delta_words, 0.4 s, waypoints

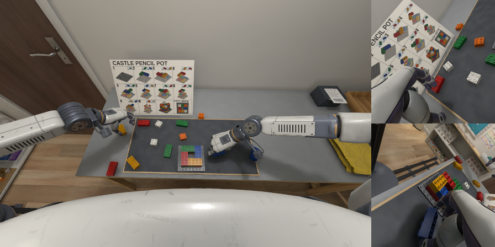R 150 650 248, -1 100 8, -96 1 -27, 39, tips 15 8 125, 15 80 126, 6 44 64, -9 41 58, -21 40 52. L -268 555 326, 0 100 0, -55 0 -83, 54, tips 15 -12 125, 24 -81 126, 7 -82 125, -10 -40 66, -21 -39 59. Base. Head -1 58. Camera 695, 0 85 53, 100 0 0

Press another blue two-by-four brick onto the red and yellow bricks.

R left 2 away 2 tipnear 29 tipright 8 close 15t503530496i503470493m500501498r499501498l500500500 L near 1 tipaway 0 open 1t500500500i500500500m500500501r500499499l500500500 B500500500
